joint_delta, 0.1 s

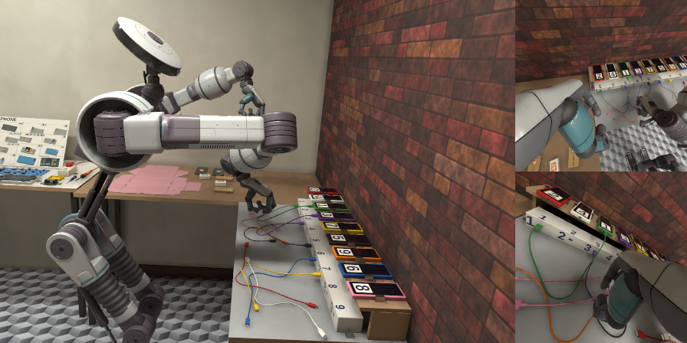R joints 119 -2 -117 114 -125 92 -43, 526 189 67, 3 -2 -100, 96 -26 4, 4, tips 25 41 133, 27 76 136, 9 54 93. L joints 150 99 -98 115 -69 94 -140, 453 484 419, -34 -48 -81, -91 -6 42, 9, tips 24 -37 133, 26 -80 135, 9 -54 93. Torso joints 461. Base. Camera 435 -1366 707, 4 96 -28, 100 -2 6

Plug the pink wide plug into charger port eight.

R418490554471409516385500t500500500i500501500m500500500 L498501498501499498499499t500500500i499499500m500500500 T502 B500500500
